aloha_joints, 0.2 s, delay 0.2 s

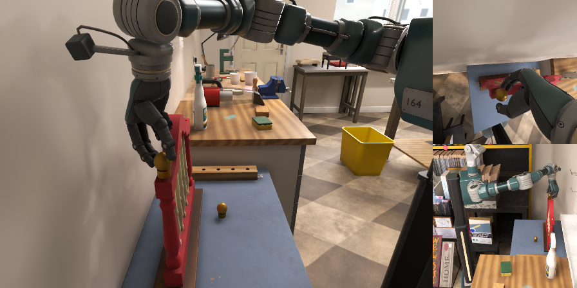R joints 104 12 -105 56 99 -93 97, 646 -23 1095, -30 35 -89, 48 -75 -46, 39, tips 15 20 124, 24 74 125, 6 74 125, -10 40 64, -22 40 56. Torso joints 744. Base. Camera 652 389 1295, -23 -88 -41, -97 25 -1
[1.817, 0.218, -1.825, 0.984, 1.719, -1.618, 1.694, 0.41, 0.015, 0.020, 0.124, 0.024, 0.074, 0.125, 0.006, 0.074, 0.125, -0.010, 0.040, 0.064, -0.022, 0.040, 0.056, 0.744, 0.000, 0.000, 0.000]

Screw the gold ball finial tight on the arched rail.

[1.795, 0.211, -1.783, 0.969, 1.676, -1.489, 0.746, 0.41, 0.015, 0.021, 0.124, 0.024, 0.074, 0.125, 0.006, 0.074, 0.125, -0.010, 0.040, 0.066, -0.022, 0.040, 0.058, 0.745, 0.000, 0.000, 0.000]
